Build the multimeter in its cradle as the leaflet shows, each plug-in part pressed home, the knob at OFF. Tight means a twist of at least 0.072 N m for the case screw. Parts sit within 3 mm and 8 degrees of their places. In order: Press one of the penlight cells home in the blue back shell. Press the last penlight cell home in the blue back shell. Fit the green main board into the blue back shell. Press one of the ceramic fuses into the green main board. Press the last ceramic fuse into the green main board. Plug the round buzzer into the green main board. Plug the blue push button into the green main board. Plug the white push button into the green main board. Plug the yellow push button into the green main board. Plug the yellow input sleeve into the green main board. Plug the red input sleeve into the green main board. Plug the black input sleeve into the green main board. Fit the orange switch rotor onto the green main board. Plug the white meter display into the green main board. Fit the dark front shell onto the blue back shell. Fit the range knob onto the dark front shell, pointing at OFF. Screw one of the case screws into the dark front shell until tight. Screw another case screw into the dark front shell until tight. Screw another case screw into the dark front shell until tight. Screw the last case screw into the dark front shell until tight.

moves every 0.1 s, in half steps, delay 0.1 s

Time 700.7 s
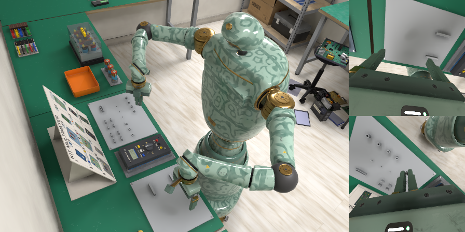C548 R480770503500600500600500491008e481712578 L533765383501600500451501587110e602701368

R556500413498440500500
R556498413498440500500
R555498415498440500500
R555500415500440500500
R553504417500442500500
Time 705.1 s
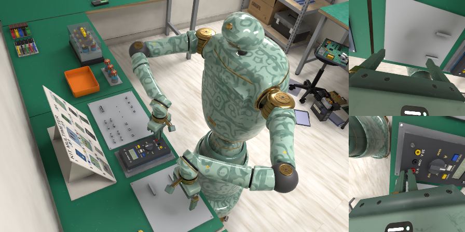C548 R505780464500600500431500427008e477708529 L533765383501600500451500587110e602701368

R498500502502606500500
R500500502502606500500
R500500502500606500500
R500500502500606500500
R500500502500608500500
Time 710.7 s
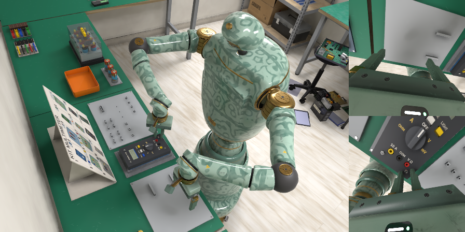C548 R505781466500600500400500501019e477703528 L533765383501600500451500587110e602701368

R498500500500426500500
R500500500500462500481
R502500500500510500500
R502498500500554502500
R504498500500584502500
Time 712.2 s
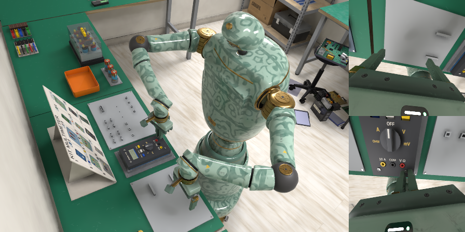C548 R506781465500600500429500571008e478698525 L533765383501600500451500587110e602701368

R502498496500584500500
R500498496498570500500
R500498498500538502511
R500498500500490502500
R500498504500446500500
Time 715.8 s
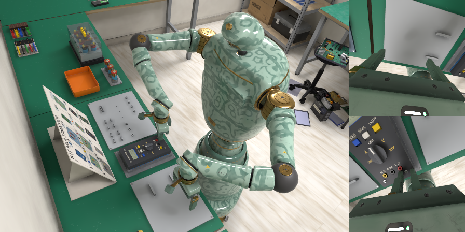C548 R506781464500600500469500595019e479695523 L533765383501600500451500587110e602701368

R497498506500400500500
R498500504500398500500
R498500504500398500500
R496500502500398500500
R494500501500398500500
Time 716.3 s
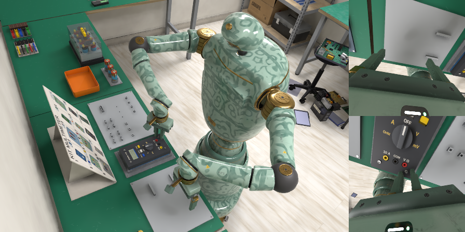C548 R505781465500600500406500535019e477700527 L533765383501600500451500587110e602701368

R494500501500400500500e499528510
R496498500500410500500
R498498500500432502481
R500500500500488502500
R502500500500544500500
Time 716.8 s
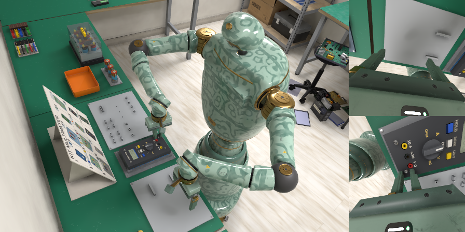C548 R504781465500600500412500453008e477706530 L533765383501600500451500587110e602701368

R504500500500580500500
R506500501500598500500
R506500501500604500500
R506500499500604500500
R506500499500604500500
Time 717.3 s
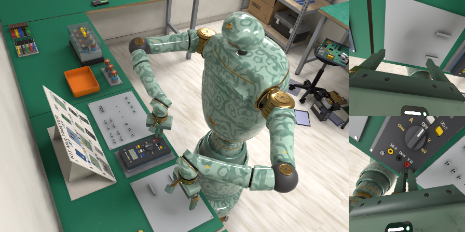C548 R505781466500600500402500521008e477702528 L533765383501600500451500587110e602701368

R504500496500604500500
R504500496500604500500
R502500496500600500500
R502500496500574500500
R500500498500538502511
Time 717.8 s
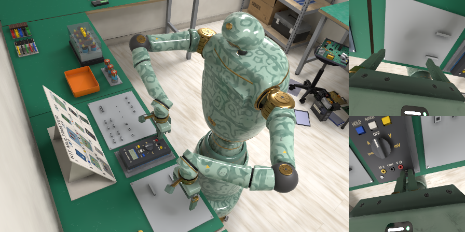C548 R506781464500600500462500592008e479695524 L533765383501600500451500587110e602701368

R500500502500490502500
R500500504500446500500
R500498504500416500500
R498498504500402500500
R495500506500398500500
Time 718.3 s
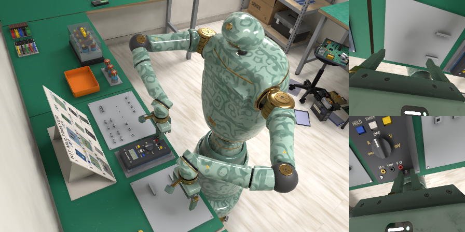C548 R506781465500600500445500583019e478696524 L533765383501600500451500587110e602701368

R496500504500396500500
R496498502500396500500
R496500502500396500500
R494500501500396500500e499532510
R494498499500402500500
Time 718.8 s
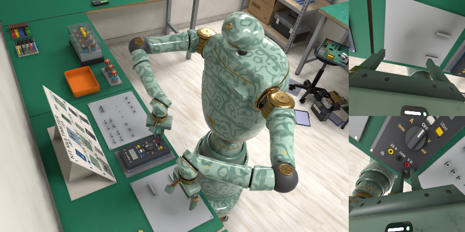C548 R505781465500600500400500501019e477703528 L533765383501600500451500587110e602701368

R496498500500428500500
R500500500500460502481
R502500500500510502500
R504500502500554500500
R504500500500584500500
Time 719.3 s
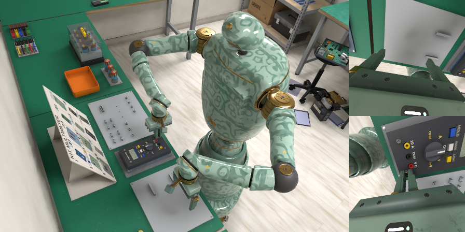C548 R504781465500600500411500454008e477706530 L533765383501600500451500587110e602701368

R506500501500598500500
R506500501500602500500
R506500499500604500500
R504500498500604500500
R504500496500604500500
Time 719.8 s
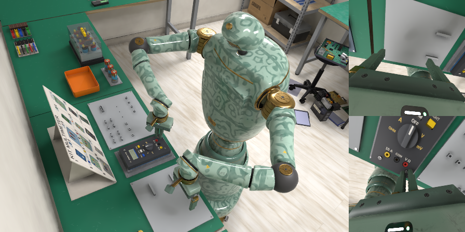C548 R505781465500600500408500540008e478701527 L533765383501600500451500587110e602701368

R502500496500604500500
R502500496500598500500
R500500498500566500500
R500500500500530502500
R500500500500512502500
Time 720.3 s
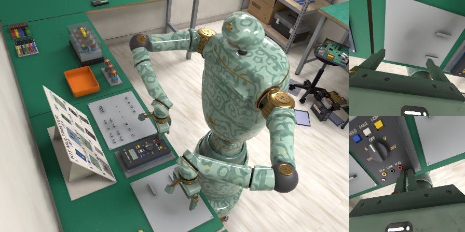C548 R506781464501600500470500596008e479695524 L533765383501600500451500587110e602701368

R500500500500510500500
R500500500500510500500
R500500500500504500511
R500500502500474500500
R500498504500442500500
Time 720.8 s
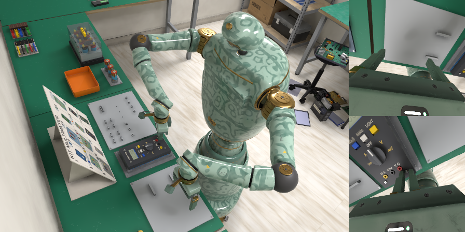C548 R506781464500600500479500598019e479695523 L533765383501600500451500587110e602701368

R497498506500418500500
R497500506500404500500
R498500504500396500500
R496500504500396500500
R496498502500396500500
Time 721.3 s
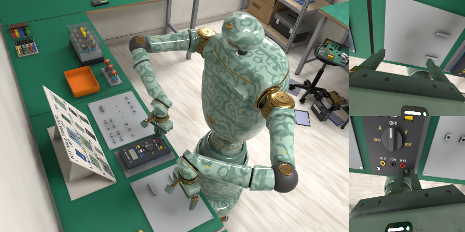C548 R505781465500600500418500557019e478699526 L532765383501600500451500587110e602701368

R494498501500396500500
R496500502500396500500
R496500500500400500500
R496500500500426500500
R498498500500462502481
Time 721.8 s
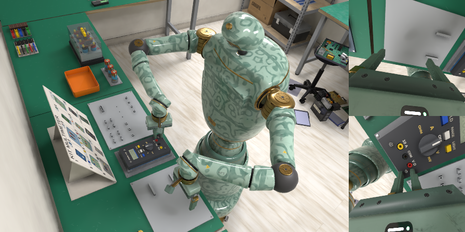C548 R504781465500600500407500464019e477705529 L533765383501600500451500587110e602701368

R502498500500510502500
R504498500500554500500
R504500500500584500500
R506500501500598500500
R506500501500604500500
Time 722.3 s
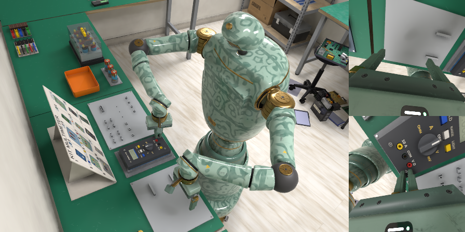C548 R504781466500600500401500483008e477704528 L533765383501600500451500587110e602701368

R506500499500600500500
R504500498500574500500
R502500500500548500500e500496498
R500500500500538500500
R500500500500534500500
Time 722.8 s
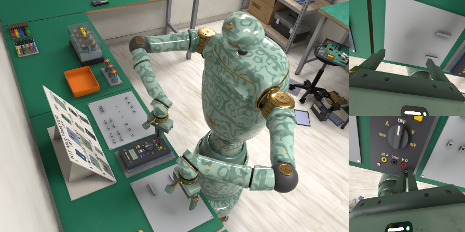C548 R506781465500600500417500556008e478700526 L533765383501600500451500587110e602701368

R500500500500534502500
R500500498500540502500
R500500496500562500500
R502500496500584500500
R500500496500570502500
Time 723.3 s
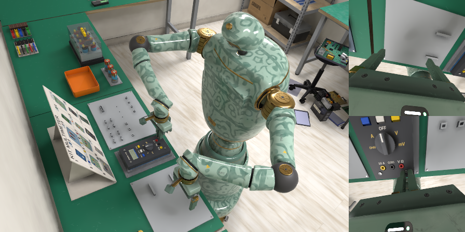C548 R506781465500600501447500585008e478697525 L533765383501600500451500587110e602701368

R500500498500544502500
R500500500498520500500
R500500500498506500500
hold
hold
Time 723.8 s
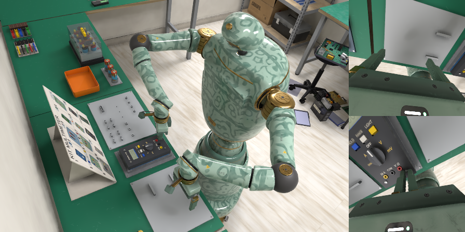C548 R506781464500600500482500598008e479695523 L533765383501600500451500587110e602701368

R500500502500484500511
R498498502500462500500
R498498504500434500500
R499498506500412500500
R499500506500400500500
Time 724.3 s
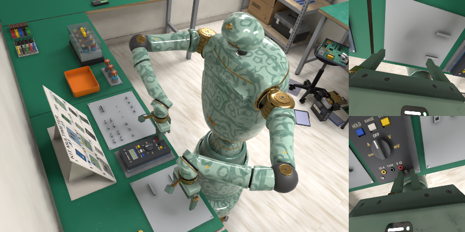C548 R506781465500600500448500585019e478696525 L532765383501600500451500587110e602701368

R498500504500398500500
R496500502500398500500
R494500501500398500500
R494498501500398502500
R496500502500400502500
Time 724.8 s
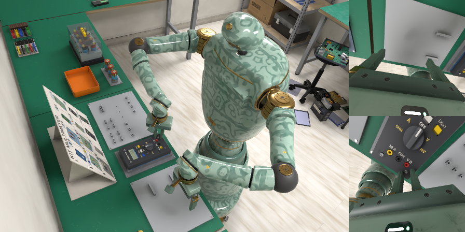C548 R505781465500600500400500507019e477702528 L533765383501600500451500587110e602701368

R496500500500410500500
R496500500500432500481
R500498500500488500500
R504498502500544500500
R504498500500582500500
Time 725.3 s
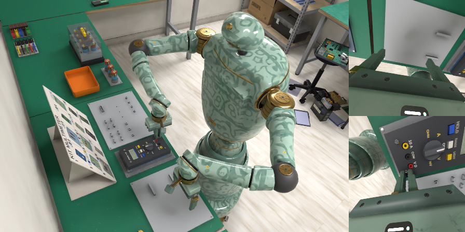C548 R504781465500600500408500460008e477706529 L533765383501600500451500587110e602701368

R506498501500598500500
R506498501500602500500
R506498499500604500500
R506498499500604500500e503482490
R504498496500604500500
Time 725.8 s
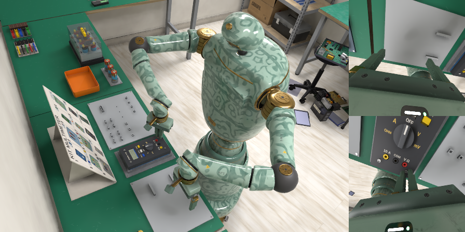C548 R505781465500600500413500549008e478700527 L533765383501600500451500587110e602701368

R504498496500604502500
R502498496500600502500
R502498496500574500500
R500498498500540500511
R500498500500490500500
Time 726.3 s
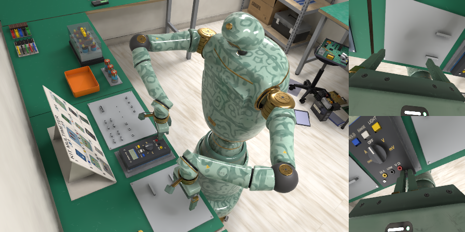C548 R506781464500600500476500597008e479695524 L533765383501600500451500587110e602701368

R500498504500446500500
R499500506500416500500
R497500506500402500500
R496500504500398500500
R496500504500396500500
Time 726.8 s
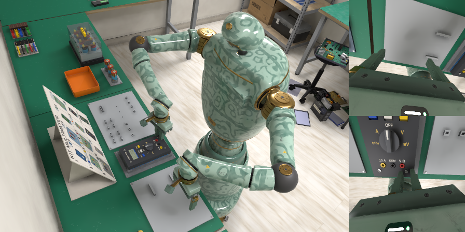C548 R506781465500600500423500564019e478698526 L533765383501600500451500587110e602701368

R496498504500396500500
R496498502500396500500
R496500502500396500500
R494500499500402500500
R496500500500426500500
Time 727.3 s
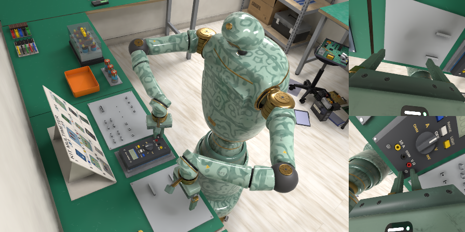C548 R504781466500600500404500473019e477704529 L533765383501600500451500587110e602701368

R498500500500460500481
R502498500500510502500
R504498500500554502500
R506498501500584500500
R506498503500598500500
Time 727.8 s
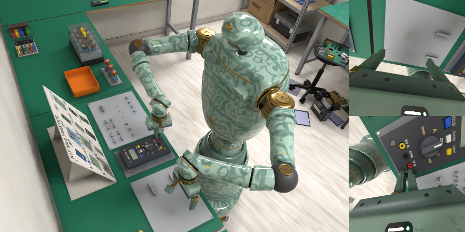C548 R504781465500600500404500474008e477705529 L533765383501600500451500587110e602701368

R506498501500602500500
R506498499500604500500
R504498498500604500500e503484490
R504498496498604500500
R502498496500604502500
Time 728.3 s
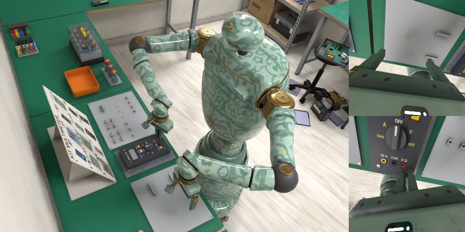C548 R506781465500600500424500564008e478700526 L533765383501600500451500587110e602701368

R502498496500600502500
R500498496500574500500
R500498498498542500511
R500498500498510502500
R500498502500486502500
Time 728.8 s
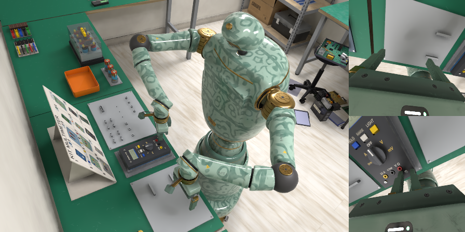C548 R506781464500600500479500598019e479695524 L533765383501600500451500587110e602701368

R500500502500478500500
R502500502500476500500
R502500502500474500500
R500498502500470500500
R498498502500444500500
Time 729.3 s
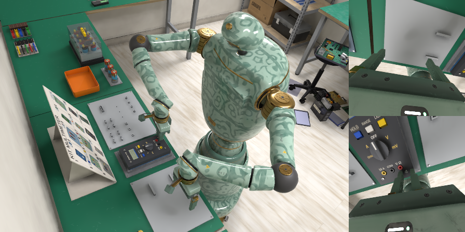C548 R506781465500600500459500591019e479696524 L533765383501600500451500587110e602701368

R498500504500414500500
R497500506500398500500
R496498504500396500500
R496498504502396500500
R494500501502396500500
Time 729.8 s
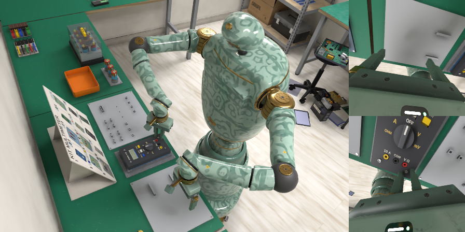C548 R505781465500600500405500530019e477701527 L533765383501600500451500587110e602701368

R496500500500396500500
R496500500500402500500
R496500500500426500500
R498498500500460500481
R502498500500510502500
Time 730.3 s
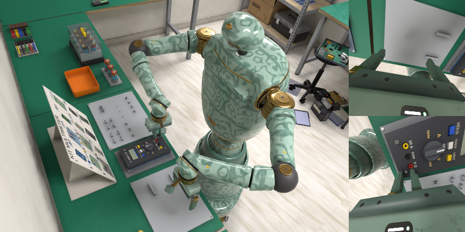C548 R504781465500600501413501451019e477706529 L533765383501600500451500587110e602701368

R504500502500554502500
R504500502498584500500
R506500501498598500500
R506500501500604500500
R506500499500604500500
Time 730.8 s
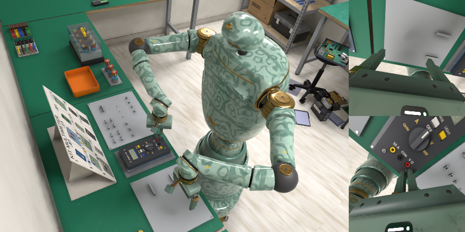C548 R505781466500600500401500512007e477703528 L533765383501600500451500587110e602701368

R506500499500604500500
R504500496500604500500
R504500496500604500500
R502500496500598500500e503486492
R502500496500574500500
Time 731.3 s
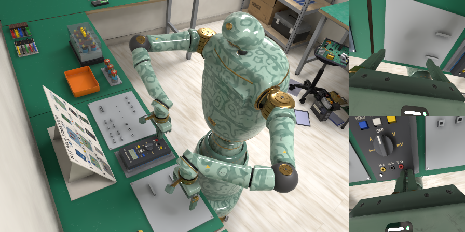C548 R506781465500600500454500589007e478697524 L533765383501600500451500587110e602701368

R500500498500544500500
R500500500498520500500
hold
hold
R500500502500484500512
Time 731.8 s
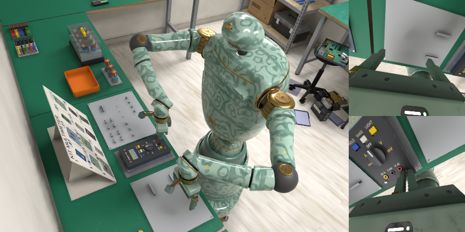C548 R506781464500600500481500598007e479695524 L533765383501600500451500587110e602701368

R500500502500464500500
R500500504500434500500
R498498504500410500500
R497498506500400500500
R497500506500398500500
